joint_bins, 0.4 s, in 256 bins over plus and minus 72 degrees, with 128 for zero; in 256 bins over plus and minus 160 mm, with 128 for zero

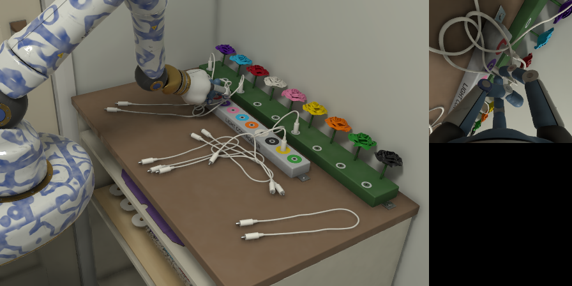R joints 10 44 28 125 14 -50 -22, 629 126 910, 87 13 -48, 48 2 88, 16, tips 0 28 101, 10 0 143, -10 1 143. Torso joints 540. Base. Camera -67 -922 1585, 45 70 -55, 85 -52 4

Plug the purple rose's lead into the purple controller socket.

128 130 127 128 127 126 128 24 128 128 128 128 128 128 128 128 128 128 128 128 128
